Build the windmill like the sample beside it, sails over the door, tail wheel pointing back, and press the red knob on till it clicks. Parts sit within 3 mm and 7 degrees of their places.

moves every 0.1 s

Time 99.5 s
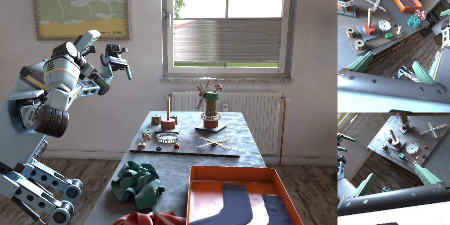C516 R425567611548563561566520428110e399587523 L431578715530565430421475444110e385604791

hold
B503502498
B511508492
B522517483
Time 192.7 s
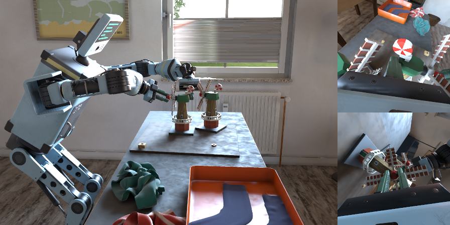C516 R499600681585543531511429570022e448564588 L528601673506556417400500493000e460572761

hold
R499500499500499501500
R499500499500498501500
R500500499500498500500
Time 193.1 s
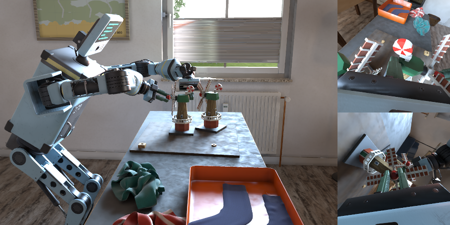C516 R498600681584544532511429570022e448564587 L528601673506556417400500493000e460572761

R501500499
R502500500
R503500500
R503500500
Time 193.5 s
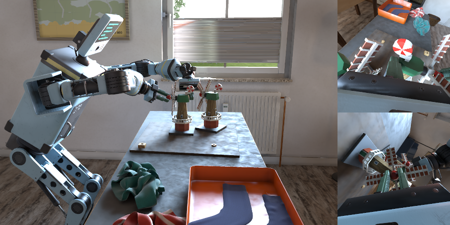C516 R499600681584544533510429570022e448564586 L528601673506556417400500493000e460572761

R503500499
R504500499
R505500499
R504500500 L500501500
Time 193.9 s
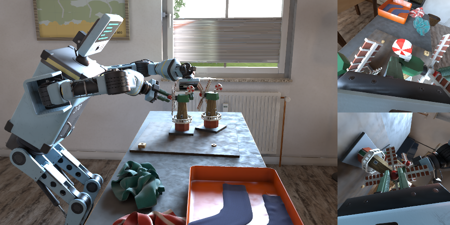C516 R501600681584544533510429570022e448564586 L528601673506556417400500493000e459572761

hold
hold
hold
R502500500 L498500500
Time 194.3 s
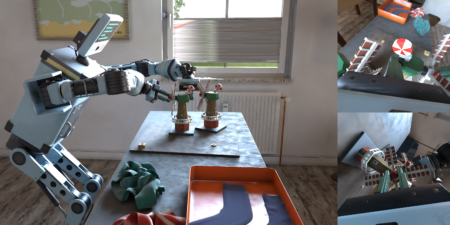C516 R501600681584544533510429570022e448564586 L528601673506556417400500493000e459573761

R504500500 L496500500
R505500499 L494500500
R507499499 L492500499e499494504
R509499499 L491500499e498495505
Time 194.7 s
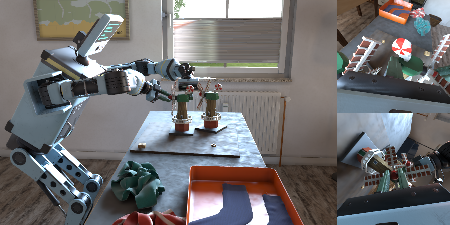C516 R501601681583545533510429570023e448564586 L527601673508555417400501491000e459572763

R511499499e500498501 L489500499
hold
hold
hold
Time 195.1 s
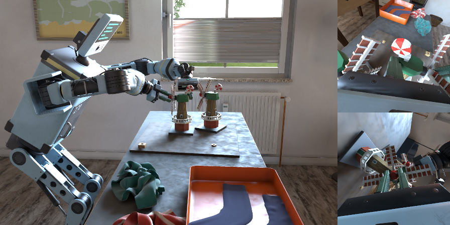C516 R502600681583545534509429570023e447563586 L527600674509555417400502490000e458571764

hold
hold
R504499498 L494501497
R500499498 L498502497
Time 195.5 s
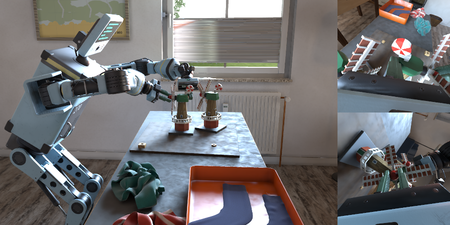C516 R502600681583545533510429570022e447563586 L527601674508555417400501491000e458571764

R498499499 L502501498
R497499500 L505501499
R496500501
hold
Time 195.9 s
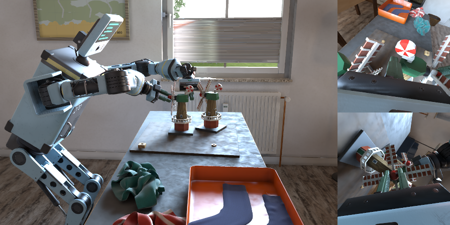C516 R502600681584544533510429570022e448564586 L528601673506556417400500493000e460572761

hold
hold
hold
hold
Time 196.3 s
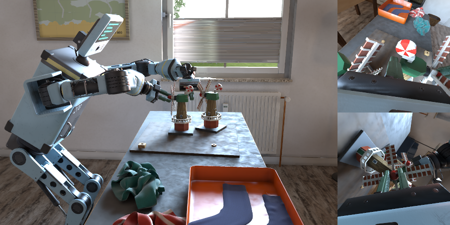C516 R502600681584544533510429570022e448564586 L528601673506556417400500493000e460572761

R499499500500499500500
R500499499 L500499500
R500499499
R500499500500499500513
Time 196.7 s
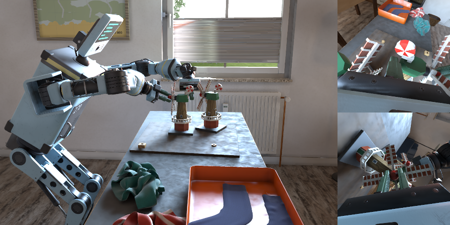C516 R502600681583544534509429570022e447564586 L528601673506556417400500493000e460572761

hold
R500500500
hold
R499500499 L500500501
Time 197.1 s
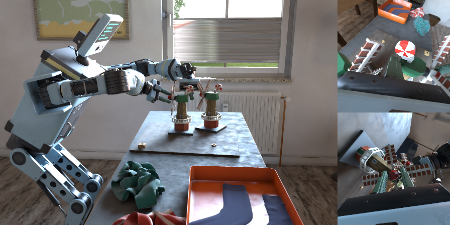C516 R502600681583544534509429570035e447564586 L528601673506556417400500493000e460572761

R491496496 L500496507
R482490493 L500490514
R475486491 L499484522
R471483491500501500540 L498481528
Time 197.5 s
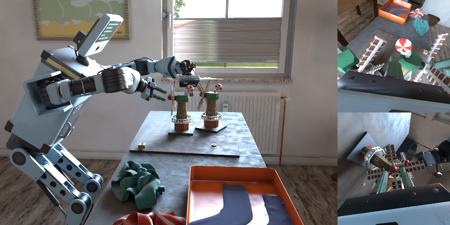C516 R493596677583544534509429570036e446561582 L528596680506556417400500493000e458570764

R468479496500501500540 L499479533
R468475503500500500537e494477503 L497481535500500500540
R476480505 L492488541500500500540
R485486504 L488496546500500500540
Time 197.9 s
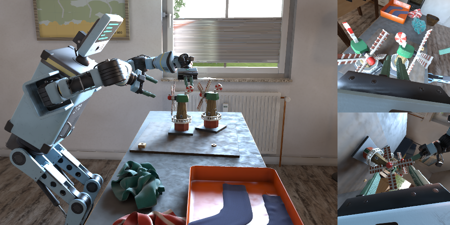C516 R482587678583544534509429570079e443553582 L526589697507556417400500492023e454567774

R493494502 L486502548500500500540
L485504546500501501540e479501531
L486503541500501501535
L487502534
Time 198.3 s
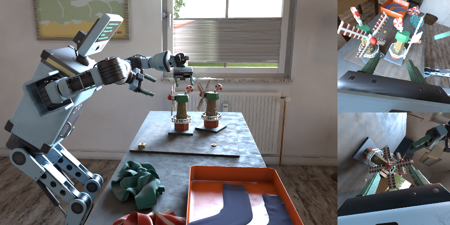C516 R480586678583544534509429570079e443552583 L520591716506556417400500493080e445568787

L491502523
L495501513
L498501505
hold
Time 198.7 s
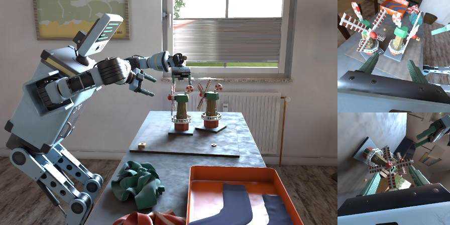C516 R481586678583544534509429570079e443552583 L518591721506556417400500493080e442569792

hold
hold
hold
hold
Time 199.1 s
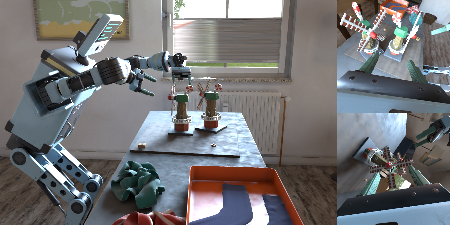C516 R481586678583544534509429570079e443552583 L518591721505556417400500493080e442569792

hold
hold
hold
hold
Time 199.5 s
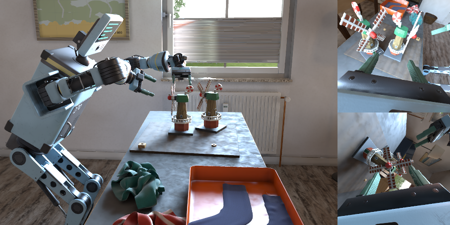C516 R481586678583544534509429570079e443552583 L518591721505556417400500493080e442569792

done
